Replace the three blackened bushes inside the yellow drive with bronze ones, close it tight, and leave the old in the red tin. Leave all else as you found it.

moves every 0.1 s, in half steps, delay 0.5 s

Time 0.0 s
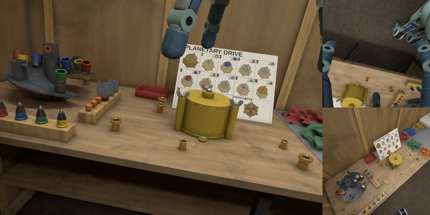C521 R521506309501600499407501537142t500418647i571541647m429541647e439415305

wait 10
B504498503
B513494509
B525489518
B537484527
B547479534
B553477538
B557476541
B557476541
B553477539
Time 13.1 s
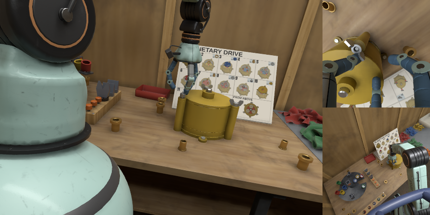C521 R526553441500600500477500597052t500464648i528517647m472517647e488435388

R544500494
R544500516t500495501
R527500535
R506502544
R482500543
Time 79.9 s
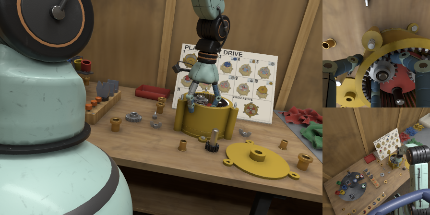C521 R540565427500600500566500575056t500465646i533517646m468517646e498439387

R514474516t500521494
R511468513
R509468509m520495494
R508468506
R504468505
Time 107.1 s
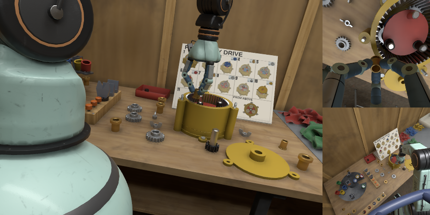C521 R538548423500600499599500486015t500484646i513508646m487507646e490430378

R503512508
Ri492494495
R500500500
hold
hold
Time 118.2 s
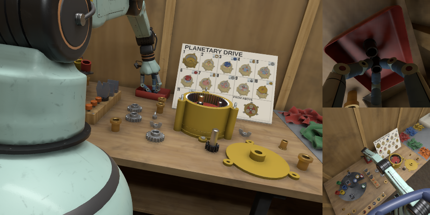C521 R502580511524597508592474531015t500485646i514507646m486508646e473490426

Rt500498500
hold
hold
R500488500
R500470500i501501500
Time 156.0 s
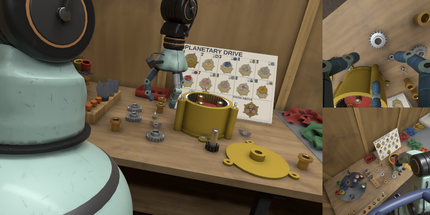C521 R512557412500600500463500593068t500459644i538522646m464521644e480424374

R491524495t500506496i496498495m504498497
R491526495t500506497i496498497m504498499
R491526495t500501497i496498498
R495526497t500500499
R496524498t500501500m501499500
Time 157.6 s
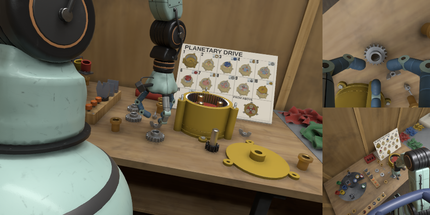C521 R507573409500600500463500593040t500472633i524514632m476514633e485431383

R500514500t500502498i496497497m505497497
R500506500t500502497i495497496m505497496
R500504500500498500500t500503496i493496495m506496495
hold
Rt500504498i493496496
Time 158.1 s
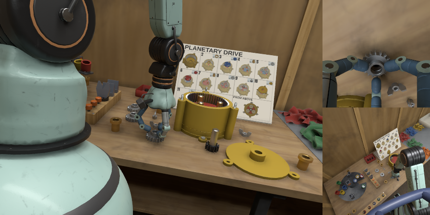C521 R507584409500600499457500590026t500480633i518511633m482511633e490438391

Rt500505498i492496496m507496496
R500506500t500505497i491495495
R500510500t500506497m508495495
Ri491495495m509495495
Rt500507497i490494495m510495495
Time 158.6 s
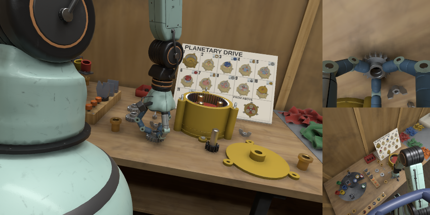C521 R507585409500600500456500590025t500480631i518510631m483510631e491440392

hold
Rt500508496i489493493m511495493
hold
R500498500t500509495i488492492m513494492
R500490500
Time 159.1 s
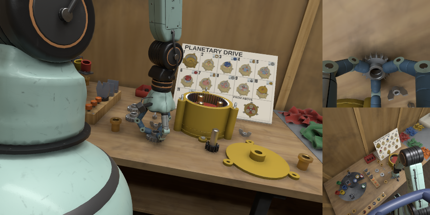C521 R507586409500600500456500590024t500480631i517510631m482509631e491440393

R499480502t500510494i487491491m514493491
R500470500
R502458501t500511494i486491490m515492490
R504446505500502500500i485490490m516492490
R511428508t500512493i484490489m516492489
R519412512500502500500i484489488m517492488
R522404514500504500500t500513492i483489487m518491487
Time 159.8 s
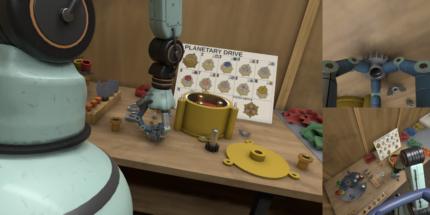C521 R507583409500600500456500590024t500480631i517510631m482509631e490439391

R527406517500504500500
R542422524500504500500
R559442533500504500500
R576468544
R587488550500504500500
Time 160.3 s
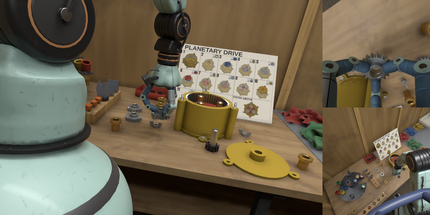C521 R510565411500600500458500591024t500480631i517510631m482509631e483428380

R585500549
R581506545502504501500
R565518536
R544530523501502498500
R523530512
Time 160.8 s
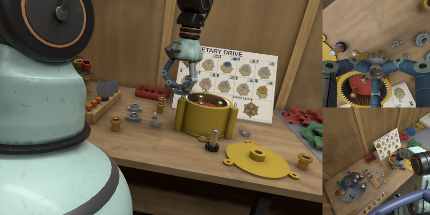C521 R525549419500600500461500592024t500480631i517510631m482509631e482424374

R509520505
R502510501
Ri484488487m519492487
hold
hold
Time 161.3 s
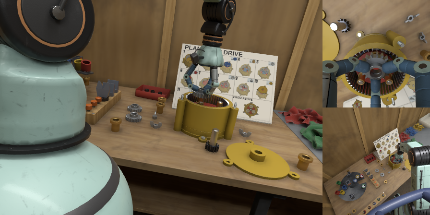C521 R542553429500600500463500593024t500480631i517510631m482509631e495434383

R500500500500496500500
R500504500500490500500
R500506500500488500500
R500508500
R500508500
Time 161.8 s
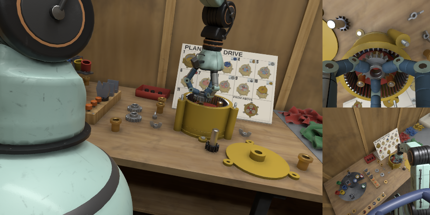C521 R543555429500600500463500593024t500480631i517510631m482509631e496436384

R498508499
R499506497
R499504497
R499504497
R498506499
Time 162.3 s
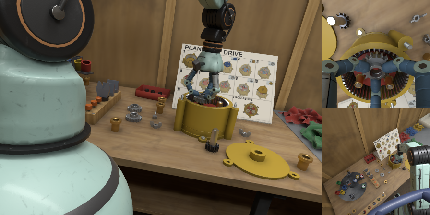C521 R543557429500600500457500590024t500480631i517510631m482509631e497437385

R498510499
R500510500
R500510500
R500508500
R500506500
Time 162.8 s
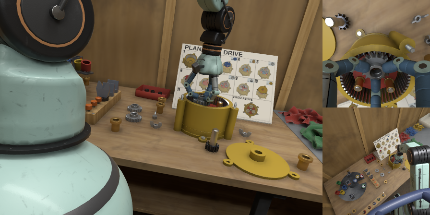C521 R543559429500600500457500591024t500480631i517510631m482509631e497437385

Ri484487486
hold
hold
R500500500t500507496i491493494m510496494
Rt500501500i499500500m501500500
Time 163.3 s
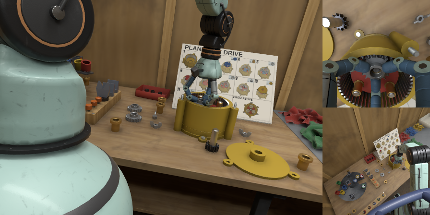C521 R543562429500600500457500591024t500480631i517510631m482509631e498439386

Rt500498500i501501500m498501500
Rt500495500i503502500m496502500
Rt500494501i504502500m495502500
Rt500495501i505503501m496503501
Rt500496501
hold
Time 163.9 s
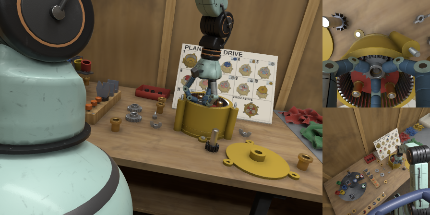C521 R543562429500600500458500591024t500480632i517510632m483509631e498439387

Rt500497501
hold
Ri502501500
Ri502501501
Rt500498502
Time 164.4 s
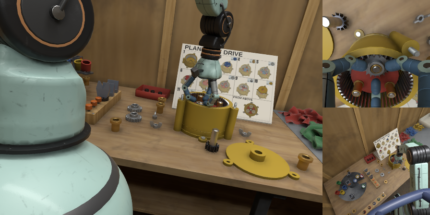C521 R543562429500600500457500590036t500474632i522513632m477513632e498439387

hold
Rt500498502
R498498499
R498488499
R494472499t500498501
R485456503t500500499i499500499
R461456509t500501499i499499500
R431470516t500502499
R408490520m499501500
R396508522
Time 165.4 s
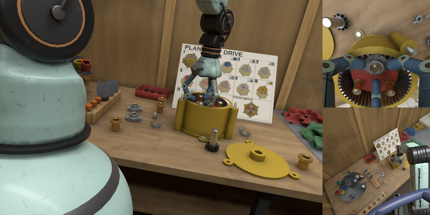C521 R542560429500600500457500591039t500471634i524514633m477513632e498438386

R393526523
R398540521i501500500
R400552518t500499500i501501500
R403556517
R411554519
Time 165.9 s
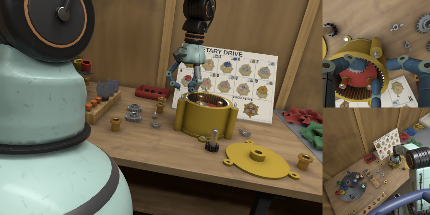C521 R526553432501600500458500591038t500473633i523513633m477513632e488431383

R426546516
R442536512
R462524507
R480512503
hold
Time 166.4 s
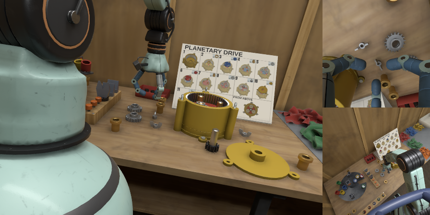C521 R499565438501600500457500590039t500472633i524514633m476514632e478433389

hold
R500500500
hold
R500506500500498500500
R500518500500492500500
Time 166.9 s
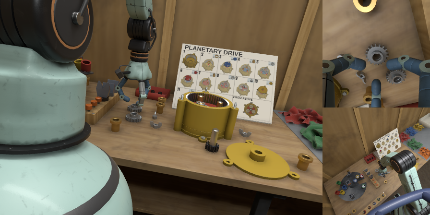C521 R487572440500600500457500591040t500472633i524514633m476514632e474437395

R499534502500484500500
R499550502500478500500
R497554501500480500500t500513500i489494500m510494500
R498542499
R500524500t500502500i497498499m502498500
R500510500t500500498i497498496m503498497
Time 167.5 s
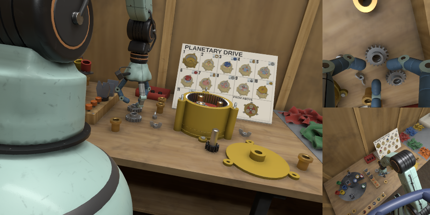C521 R487574440500600500455500589040t500472633i524514633m476514632e474438397

Rt500501497i495497495
Rt500504497i493496496m506497496
Rt500504498m506497497
Ri492497497m507496497
R500502500t500505498i492496496m508496496
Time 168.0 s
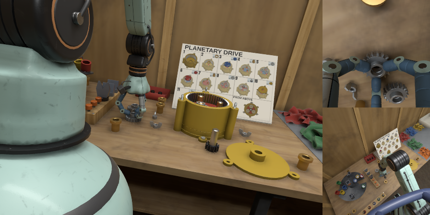C521 R487584440500600500444500583026t500480633i519511634m482510633e476445403

R500506500i491496496
R500508500t500506497i491495495m509496495
Ri490495495m509495495
Rt500507497m510495495
Ri489494494m511495494
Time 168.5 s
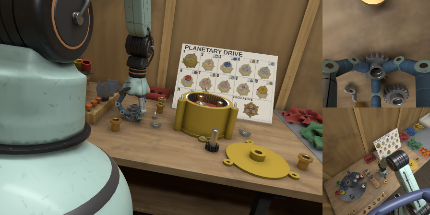C521 R487585440500600500444500583025t500480632i518510632m482510631e476445404

Ri488494494m511494494
R500502500t500508496i487494493m512494493
R500496500i487493492m513493493
R500486500
R500476500t500510495i486492491m514493491
R503466499
R509456500t500511494i485491490m516493490
R525444500500502500500t500511493i484491489m517492489
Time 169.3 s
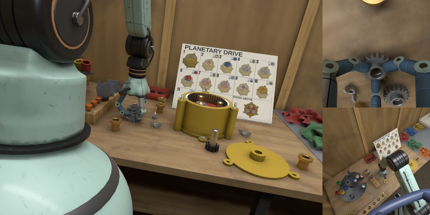C521 R487586440500600500444500583024t500480631i518510631m482510631e476446404

R548436498500504500500
R564432498500506500500t500512492i483490487m518492487
R574430496500506500500
R576432497498506499500t500513491i482489486m519491486
R576432497498506499500
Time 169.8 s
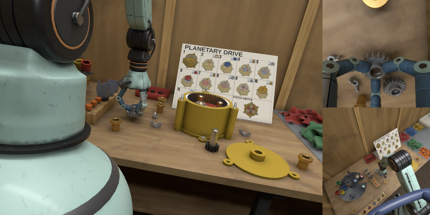C521 R488579440500600500444500583024t500480632i517510632m482509632e475441400

R581438497500506500500t500514491i481488485m520490485
R590446496500506500500
R596464494500506500500
R600484494500506500500
R604498496501506498500
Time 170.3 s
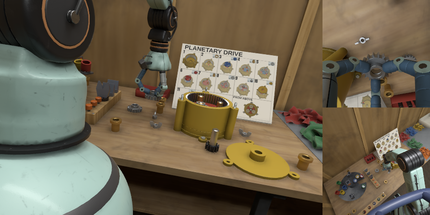C521 R505561439500600500449500586024t500480632i517510632m482509632e480433389

R605506494499506497500
R601508492498508499500
R599510493500508500500m521491485
R583512496
R567516497501504498500
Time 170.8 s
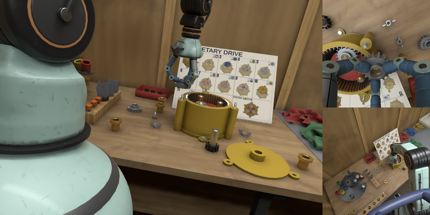C521 R529549438499600500454500589024t500480632i517511632m482509632e488433385

R544518498
R520520497
R505514498
Ri482487486m521492485
hold
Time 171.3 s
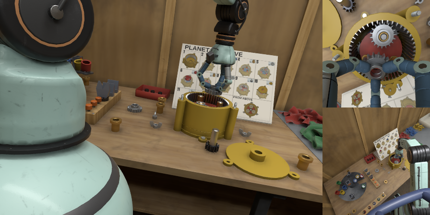C521 R555551436499600500459500591024t500480632i517511632m482509632e502442387

hold
R497498501500496500500
R496500500500486500500
R496500498500482500500
R496500498500484500500
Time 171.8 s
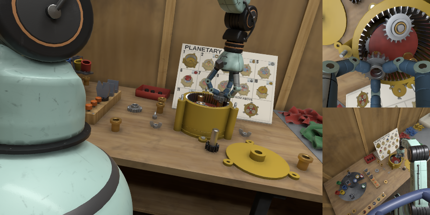C521 R561555436500600500460500592024t500480632i517510632m482509632e507446388

R498502499500488500500
R498506499
R500510500
R500510500
R501506498
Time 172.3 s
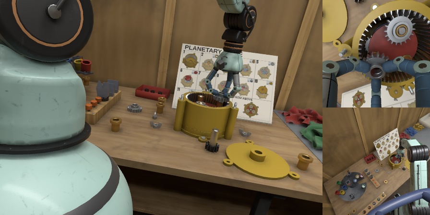C521 R561555436500600500453500588024t500480632i518510632m482510632e506446388

R501504498
R503502499
R502504501
R500506500
R500508500
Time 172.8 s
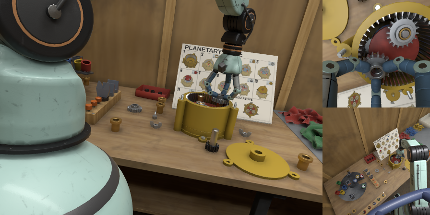C521 R561557436500600500448500585024t500480632i518510632m482510632e507447389

R500508500
R500508500i481487484
R500508500
R500508500
R500506500
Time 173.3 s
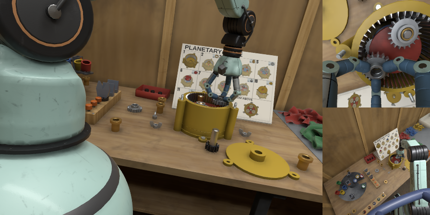C521 R561559436500600500448500585024t500480632i518510632m482510632e507448389

hold
hold
R500498500
hold
hold
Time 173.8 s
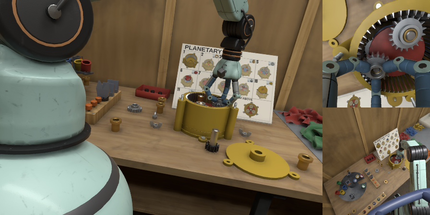C521 R561562436500600500448500585024t500480632i518510632m482510632e508449390

hold
R500502500t500509495i488492491m513494492
Rt500501499i497498499m503499499
R501504498t500498500i501501500m499501500
Rt500496500i503502500m497502500
Rt500493501i505503499m495503499
Rt500491502m495503499
Rt500491502m497502500
